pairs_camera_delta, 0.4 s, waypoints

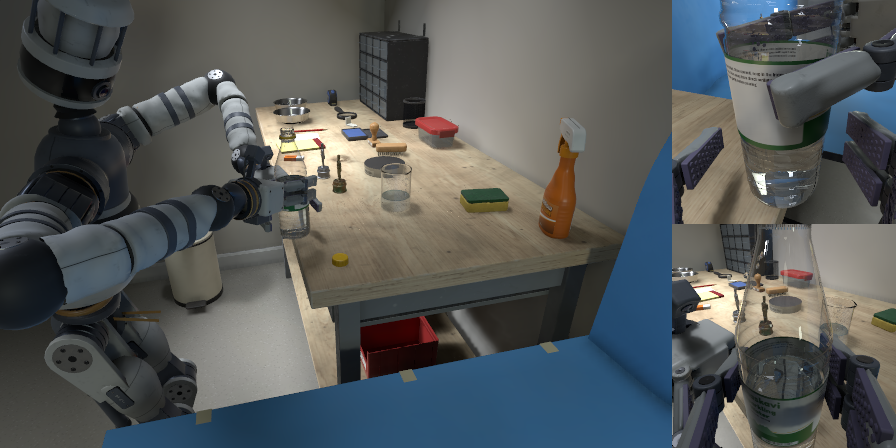R -81 -74 865, 45 -22 86, 89 18 -42, 59. L -84 -21 886, 53 55 -65, -84 27 -46, 100. Camera 1352, -3 -89 -45

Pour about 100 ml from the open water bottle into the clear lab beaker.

R: position x=+0 y=+0 z=+0 rotation rx=+0.0 ry=+0.0 rz=-0.1 grip=-9 | L: position x=+6 y=+5 z=-8 rotation rx=+0.1 ry=-0.2 rz=-0.2
